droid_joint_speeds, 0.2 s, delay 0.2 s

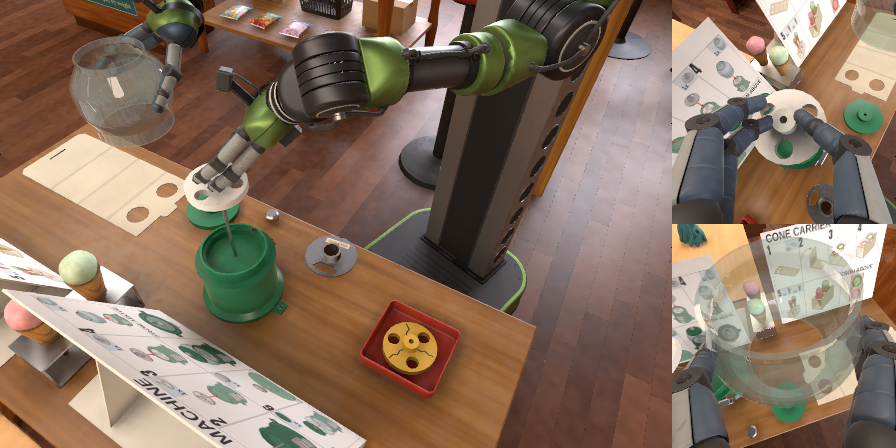R joints 15 7 99 57 -75 51, 671 -252 1107, 82 4 -57, 5 -100 0, 126, tips 0 -77 144, 12 77 145, -12 74 146. L joints -14 19 82 46 -83 40, 672 -33 1071, 65 -38 -66, -65 -72 -23, 22, tips 0 18 145, 12 -26 147, -12 -16 148. Torso joints 806. Base. Camera 873 438 1502, -45 -49 -75, -74 67 0

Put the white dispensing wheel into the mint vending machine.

[0.00, 0.00, 0.00, 0.00, 0.00, 0.00, 0.04, 0.000, 0.000, 0.000, 0.000, 0.000, 0.000, 0.000, 0.000, 0.000, 0.00, -0.01, -0.07, 0.01, 0.06, -0.05, 0.94, 0.000, 0.000, 0.000, 0.000, 0.000, 0.000, 0.000, 0.000, 0.000, 0.000, 0.000, 0.000, 0.00]
